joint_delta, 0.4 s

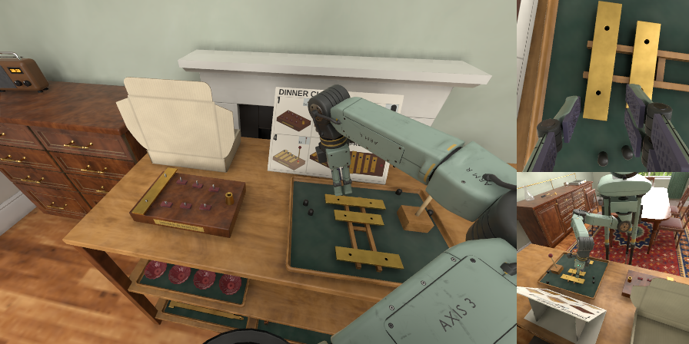R joints 79 108 -87 100 -89 100 119, 660 -306 102, -6 -32 -94, -99 15 1, 46. Torso joints 595. Base. Camera 240 -11 534, 75 -10 -65, -13 -99 0

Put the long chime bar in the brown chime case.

R519484465444475485495500 B500500500
